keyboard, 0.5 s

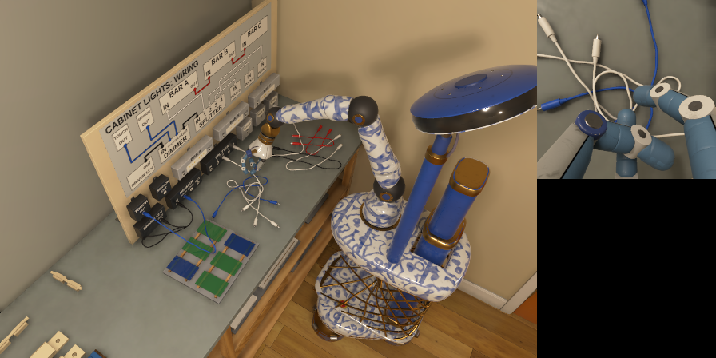R -74 1229 1097, -38 88 -27, -43 9 90, 24, tips 0 28 102, 13 8 146, -13 8 146. Base. Camera 1360, 0 76 65, 100 0 0

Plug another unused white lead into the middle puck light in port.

> d2 f12 s20 k22 e36 l13
